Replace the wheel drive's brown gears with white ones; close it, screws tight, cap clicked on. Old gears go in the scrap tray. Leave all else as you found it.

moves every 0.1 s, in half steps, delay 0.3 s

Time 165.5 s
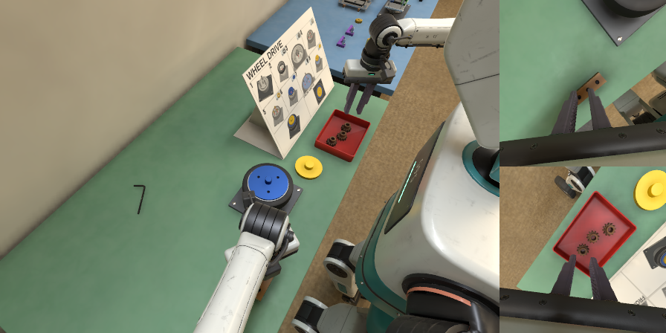C555 R585660416500600500400500503028e660596418 L509667287500600501589499545022e488581216

L500500500
hold
L500510500500500500496
L502530501
L502538501
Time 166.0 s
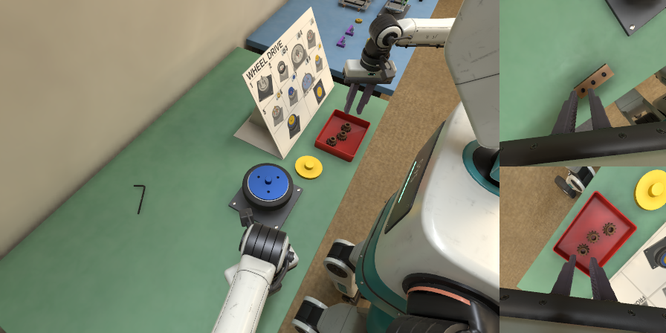C555 R585660416500600500400500503028e660596418 L509669284500600500588500547022e489583214

L500530500
L500518500
hold
hold
L500500500500500500482
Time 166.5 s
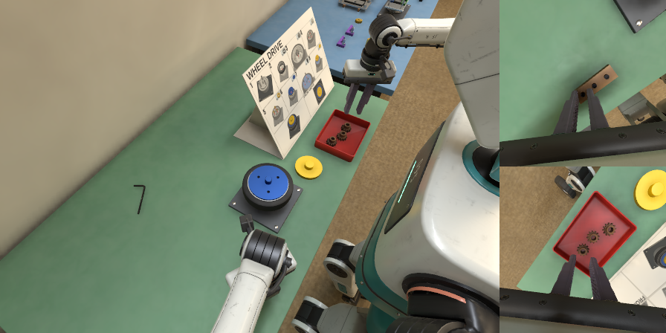C555 R585660416500600500400500503028e660596418 L509676284500600500588500547018e487586216

hold
hold
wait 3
L500484500
L499466502
L500448513500490500500e503470505
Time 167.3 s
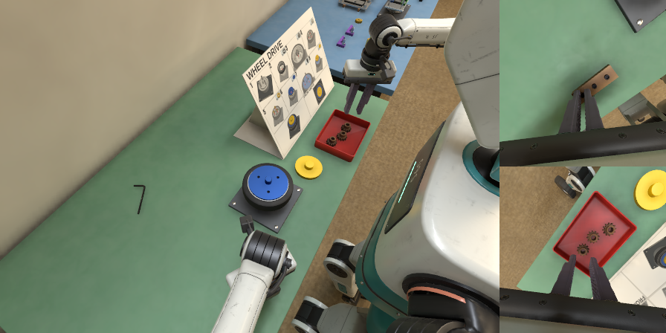C555 R585660416500600500400500503028e660596418 L509676284500600500588500547008e487586216

L500436529500478500500
L500436556498462499500
L501442582499446498500
L500448594501440498500
L499452596502440501500e495454594
